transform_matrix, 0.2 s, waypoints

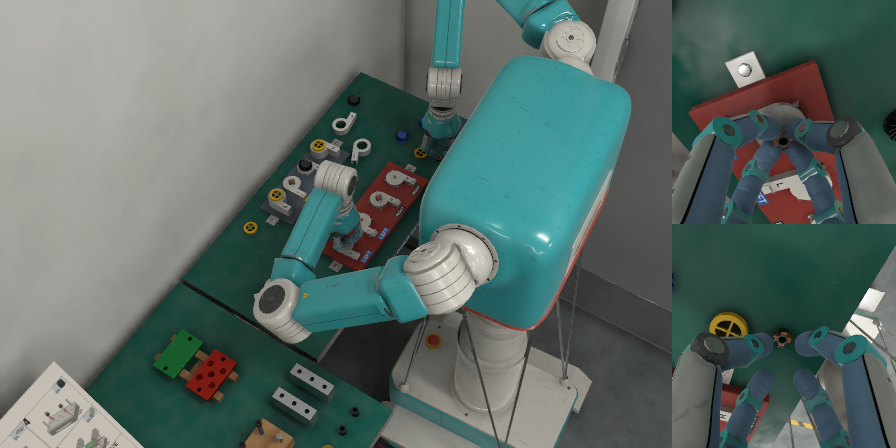R 268 -224 844, -1 1 -100, -89 46 1, 26, tips 0 -20 123, 20 0 123, 0 19 123, -19 0 123. L 346 99 841, 0 -1 -100, 94 33 0, 10, tips 0 11 123, 12 0 122, 0 -12 122, -12 0 123. Base. Camera -232 948 2415, 32 -46 -83, -86 -50 -6
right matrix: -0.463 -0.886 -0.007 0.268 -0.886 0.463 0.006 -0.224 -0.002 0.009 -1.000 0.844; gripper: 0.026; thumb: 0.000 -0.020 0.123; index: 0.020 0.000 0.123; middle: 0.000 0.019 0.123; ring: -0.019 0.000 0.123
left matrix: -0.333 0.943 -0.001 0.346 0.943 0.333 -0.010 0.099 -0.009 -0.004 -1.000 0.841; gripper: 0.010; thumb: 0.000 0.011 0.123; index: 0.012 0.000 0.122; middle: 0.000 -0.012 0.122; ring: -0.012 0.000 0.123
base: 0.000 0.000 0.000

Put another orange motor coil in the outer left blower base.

right matrix: -0.463 -0.886 -0.007 0.268 -0.886 0.463 0.005 -0.224 -0.002 0.008 -1.000 0.844; thumb: 0.000 -0.019 0.124; index: 0.019 0.000 0.123; middle: 0.000 0.020 0.123
left matrix: -0.341 0.940 0.000 0.346 0.940 0.341 -0.008 0.102 -0.007 -0.003 -1.000 0.837; gripper: 0.000; thumb: 0.000 0.005 0.120; index: 0.004 0.000 0.118; middle: 0.001 -0.002 0.118; ring: -0.004 0.000 0.119
